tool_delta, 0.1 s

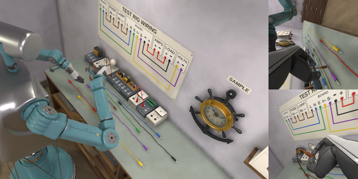R -118 881 950, -55 50 67, 75 -5 66, 1, tips 18 34 106, 19 56 108, 6 45 64. L -219 1029 993, 47 81 34, -65 6 75, 11, tips 15 -28 124, 15 -66 125, 6 -43 74. Base. Camera 1136, 10 73 67, 99 -13 0

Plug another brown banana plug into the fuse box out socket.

R500500500500500500499t500503499i500497498m500500500 L498471537504497497490t500498500i500502500m500500501
